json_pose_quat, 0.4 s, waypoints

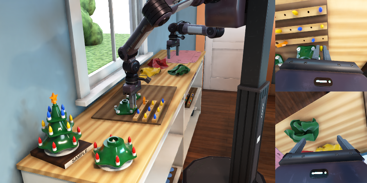R 581 -310 166, 0 0 -100, 0 100 0, 110. L 340 443 86, 1 0 -100, -22 97 0, 12. Base. Camera -494 1368 626, 61 -71 -35, -77 -64 -4
{"right": {"position": [0.581, -0.310, 0.166], "rotation": [0.001, 0.000, -1.000, 0.001], "gripper": 0.110}, "left": {"position": [0.340, 0.443, 0.086], "rotation": [0.005, -0.112, 0.994, 0.000], "gripper": 0.012}, "base": [0.000, 0.000, 0.000]}

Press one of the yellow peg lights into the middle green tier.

{"right": {"position": [0.582, -0.310, 0.165], "rotation": [0.001, 0.000, -1.000, 0.002]}, "left": {"position": [0.476, 0.422, 0.097], "rotation": [0.001, -0.112, 0.994, 0.001], "gripper": 0.000}}
